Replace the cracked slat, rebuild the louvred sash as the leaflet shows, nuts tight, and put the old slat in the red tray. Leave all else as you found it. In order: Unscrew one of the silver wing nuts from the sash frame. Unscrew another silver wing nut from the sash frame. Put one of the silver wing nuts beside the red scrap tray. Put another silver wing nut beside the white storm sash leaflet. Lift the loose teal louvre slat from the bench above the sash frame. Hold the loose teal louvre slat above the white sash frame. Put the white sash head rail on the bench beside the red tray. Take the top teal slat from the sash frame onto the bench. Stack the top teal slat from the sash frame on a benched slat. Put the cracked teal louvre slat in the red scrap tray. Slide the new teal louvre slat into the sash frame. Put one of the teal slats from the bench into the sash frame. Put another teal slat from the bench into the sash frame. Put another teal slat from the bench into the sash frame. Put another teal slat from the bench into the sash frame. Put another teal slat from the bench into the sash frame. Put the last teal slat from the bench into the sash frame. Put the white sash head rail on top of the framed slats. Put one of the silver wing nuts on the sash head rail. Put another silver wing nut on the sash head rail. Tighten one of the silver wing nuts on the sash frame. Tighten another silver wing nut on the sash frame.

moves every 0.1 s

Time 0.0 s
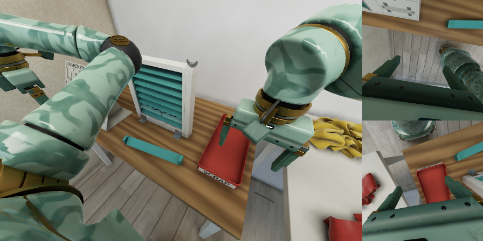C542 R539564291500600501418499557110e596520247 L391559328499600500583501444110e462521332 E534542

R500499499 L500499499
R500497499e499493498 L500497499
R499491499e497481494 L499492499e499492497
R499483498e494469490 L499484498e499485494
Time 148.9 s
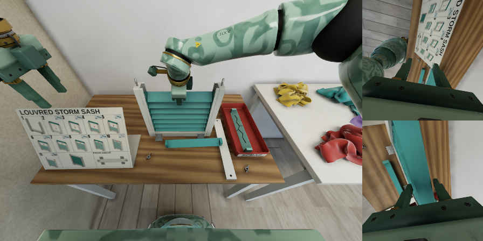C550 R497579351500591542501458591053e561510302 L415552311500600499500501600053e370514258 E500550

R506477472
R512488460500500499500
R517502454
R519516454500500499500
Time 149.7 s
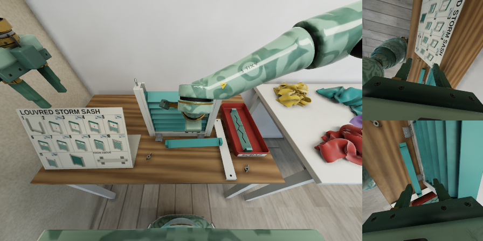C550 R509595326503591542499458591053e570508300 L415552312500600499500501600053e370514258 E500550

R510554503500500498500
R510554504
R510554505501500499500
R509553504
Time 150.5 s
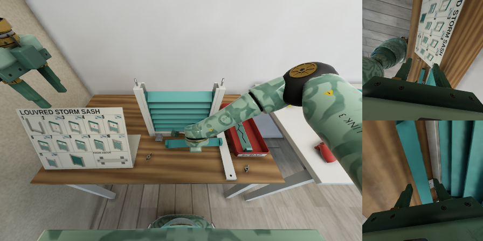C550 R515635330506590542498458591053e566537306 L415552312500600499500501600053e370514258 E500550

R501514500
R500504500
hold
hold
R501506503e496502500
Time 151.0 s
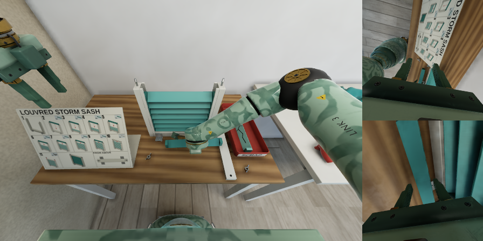C550 R516638330506590543498457590053e566540306 L415552312500600499500501600053e370514258 E500550

R501512506e496507500
R501514507500499500500
R501513506
R501508504
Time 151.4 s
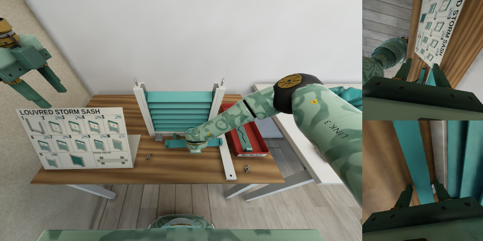C550 R516643332505590543497458590053e565544306 L415552312500600499500501600053e370514258 E500550

R500502501
hold
R500499499501500500460
R500500500501500500460
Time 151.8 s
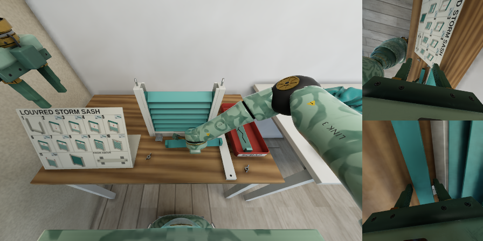C550 R516644333505590543497457590043e564544306 L415552312500600499500501600053e370514258 E500550

R500500500500500500460
R500500500500500500490
R500497500500500500490
R500485500500500500490
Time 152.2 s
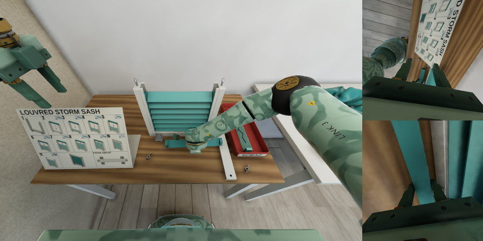C550 R516644333505590543497457590042e564544306 L415552312500600499500501600053e370514258 E500550

R500471500
R498456499
R495447499
R491443500
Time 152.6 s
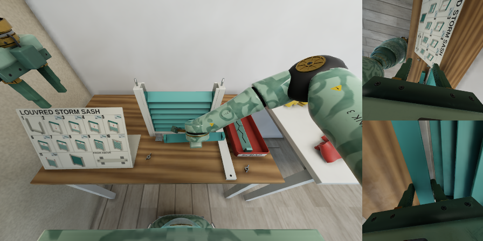C550 R515627333505590543497457590042e567531306 L415552312500600499500501600053e370514258 E500550

R488442501500500501500
R486444501
R485443501500500501500
R485443501500500501500
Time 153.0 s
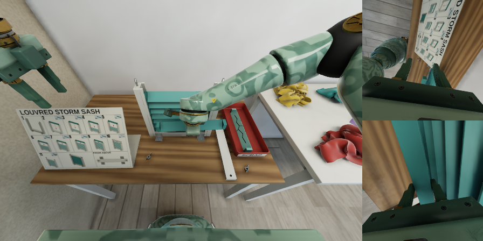C550 R509603333504590543498457590042e568516303 L415552312500600499500501600053e370514258 E500550

R486443501
R486443501500500501500
R486443502
R486444502500501501500
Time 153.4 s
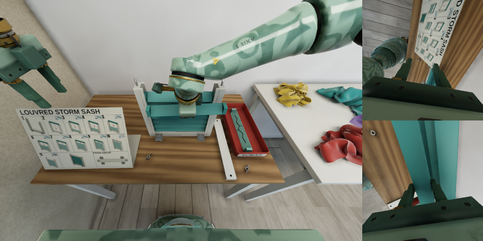C550 R503579334502590543498457590042e568502298 L415552312500600499500501600053e370514258 E500550

R486445505500501502500
R487450515
R490459528500500501500
R494477539500500501500
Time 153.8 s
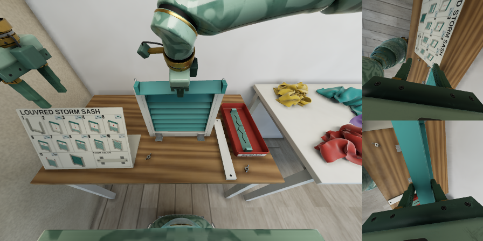C550 R498558340501590543500457590042e565495294 L415552312500600499500501600053e370514258 E500550

R497495542
R500511530501500501500
R501517515
R501512504
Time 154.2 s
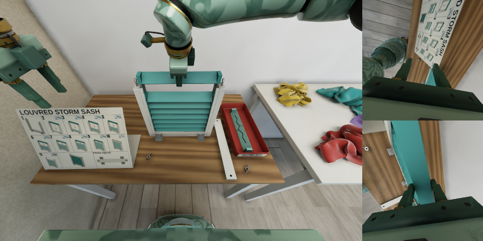C550 R498560352500590543500457590042e561500297 L415552311500600499500501600053e370514258 E500550

R500504500
hold
hold
R500501499501500500500
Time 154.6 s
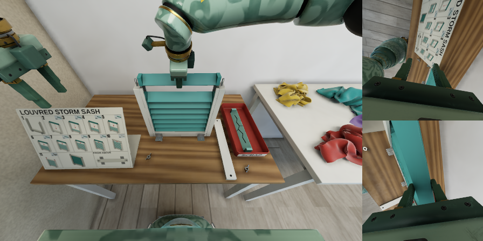C550 R497562353500590543500457590042e561500298 L415552312500600499500501600053e370514258 E500550

R500502499
R500504499501500501500
R501505499
R501506499
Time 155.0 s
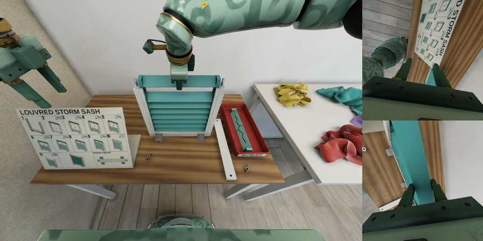C550 R498564353499590544501456590042e562501298 L415552312500600499500501600053e370514258 E500550

R500506499
hold
R500501499
hold
hold
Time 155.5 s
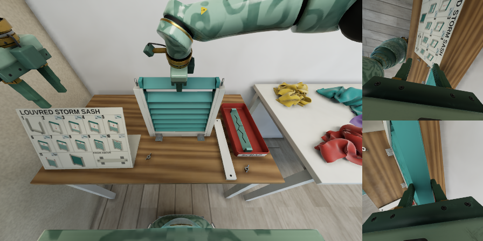C550 R497565353499590544501456590042e562502298 L415552312500600499500501600053e370514258 E500550

R500508500499501499500
R500516500497501499500
R500518499
R501515499499501500511
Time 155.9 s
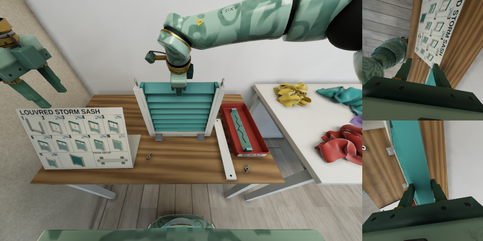C550 R497572353500591542501458591042e561505300 L415552312500600499500501600053e370514258 E500550

R500509499
hold
hold
hold
hold
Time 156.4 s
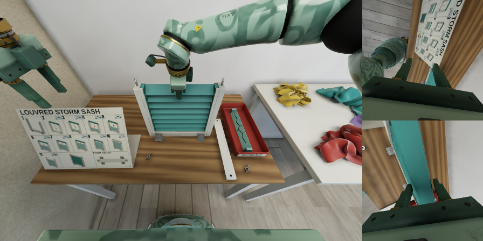C550 R497573353501591542501458591053e561506300 L415552312500600499500501600053e370514258 E500550

R500487494
R501475488500501500509
R509473484499508502500
R519481483497516504500
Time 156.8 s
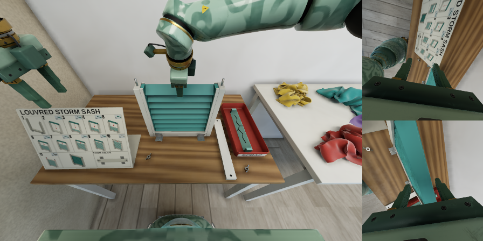C550 R500565348502591541509459591062e563501298 L415552312500600499500501600053e370514258 E500550

R530490483494525505500
R537497483492532507500
R544500480491538508500e530495492
R549500478491542509500
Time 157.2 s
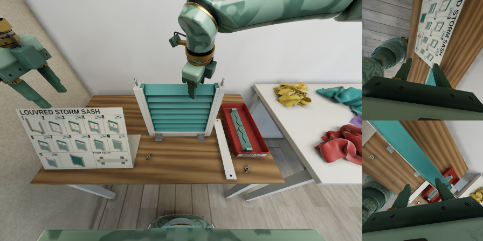C550 R516563340507596528555473579062e574498295 L415552312500600499500501600053e370514258 E500550

R551500477490545509500
R550501477490545509500
R547501479491542508500
R543501480491538508500
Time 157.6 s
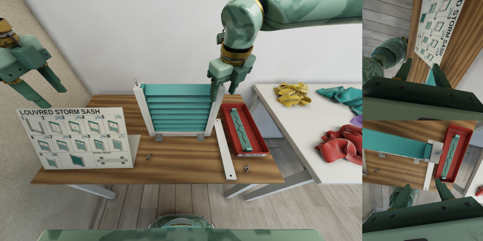C550 R536564331505599511594491534062e592500289 L415552312500600499500501600053e370514258 E500550

R536507484492532507500
R531517487493527505500
R523533494496518503500
R516547499498510501500
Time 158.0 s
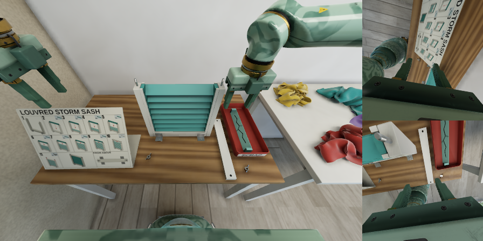C550 R547574327500600502600500502062e605507285 L415552312500600499500501600053e370514258 E500550

R511554501
R508555503
R508554504
R508555504500500501500
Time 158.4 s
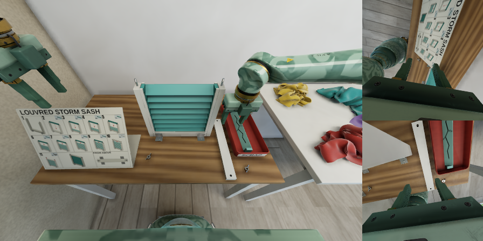C550 R551598329500600501600500500062e607519288 L415552312500600499500501600053e370514258 E500550

R507555503e499527507
R507555503
R507555504
R507554504
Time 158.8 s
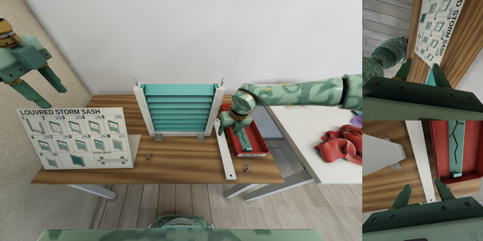C550 R554622330500600500600500500062e606532291 L415552312500600499500501600053e370514258 E500550

R506550503
R505545503
R502536502
R500527501
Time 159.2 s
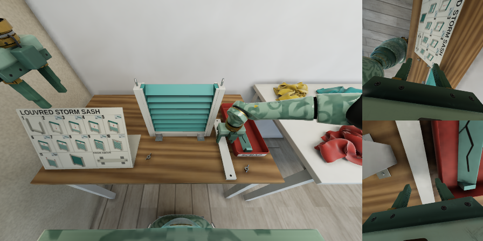C550 R556640331500600500600500500062e603543293 L415552312500600499500501600053e370514258 E500550

R500514500
R500504500
hold
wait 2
R501505500
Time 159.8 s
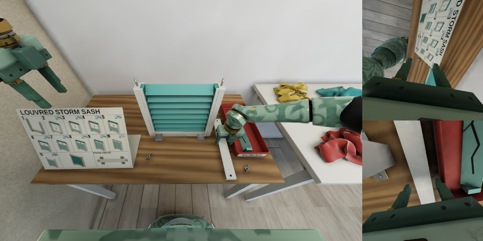C550 R556642331500600501600500500062e602546293 L415552312500600499500501600053e370514258 E500550

R501512500
R500515499
R500512499500500500460
R501507500500500500460
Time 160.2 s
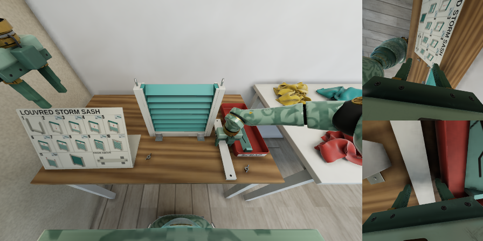C550 R556647331500600501600500500062e601549294 L415553312500600499500501600053e370514258 E500550

R500502500501500500460
hold
R500499499500500500460
R501499500500500500490
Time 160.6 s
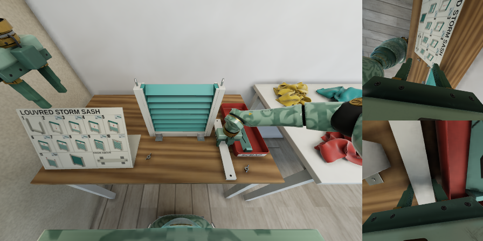C550 R556648331500600501600500500046e601550294 L415552312500600499500501600053e370514258 E500550

R501497500500500500490
R500485500500500500490
R499470499
R500456499e509470498
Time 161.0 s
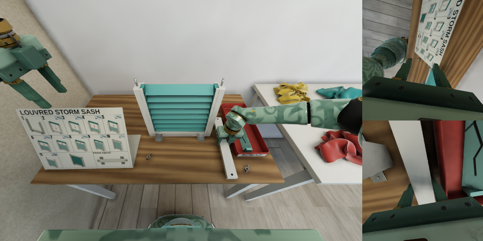C550 R556642331500600501600500500046e603546293 L415552312500600499500501600053e370514258 E500550

R501447499
R502441499
R503442497
R505442496
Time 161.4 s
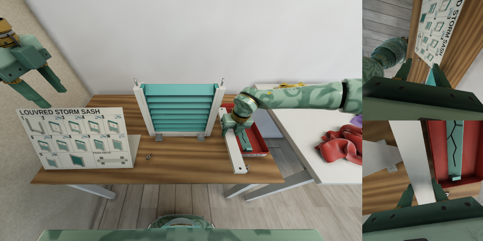C550 R557619331500600502600500500046e608532290 L415552312500600499500501600053e370514258 E500550

R507442496
R507442496
R507442496
R506442495
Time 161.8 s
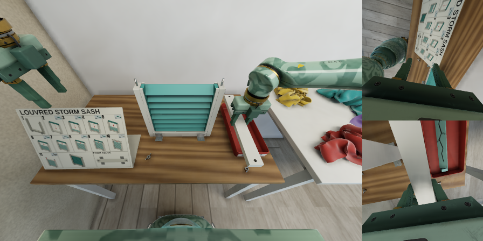C550 R560595329499600501600501500046e613520283 L415552312500600499500501600053e370514258 E500550

R507442495e503470485
R507441496
R506442496
R500443499500496499500
